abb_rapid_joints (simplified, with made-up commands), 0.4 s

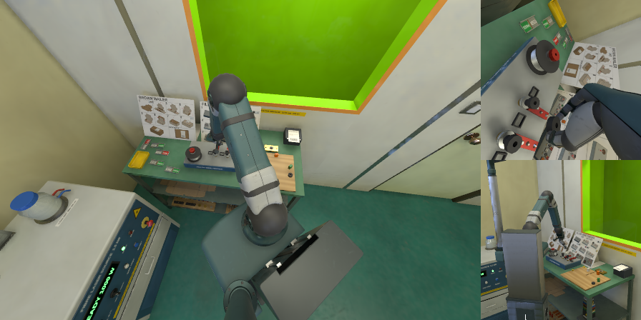R joints 12 46 110 -13 -49, 607 -127 1032, 7 -47 -88, 89 43 -16, 13, tips 15 26 124, 15 64 126, 6 45 65. Torso joints 857. Base. Head -35 56. Camera -2 132 1797, 46 -32 -83, -57 -82 0
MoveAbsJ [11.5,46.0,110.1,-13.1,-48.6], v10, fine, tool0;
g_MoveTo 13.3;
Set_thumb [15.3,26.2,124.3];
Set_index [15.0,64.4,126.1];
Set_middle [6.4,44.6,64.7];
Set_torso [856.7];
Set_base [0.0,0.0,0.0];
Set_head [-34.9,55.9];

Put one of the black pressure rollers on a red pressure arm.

MoveAbsJ [9.3,56.6,100.0,-13.0,-48.9], v200, fine, tool0;
g_MoveTo 0.0;
Set_thumb [15.5,34.1,122.5];
Set_index [16.2,55.8,124.0];
Set_middle [6.3,44.7,65.2];
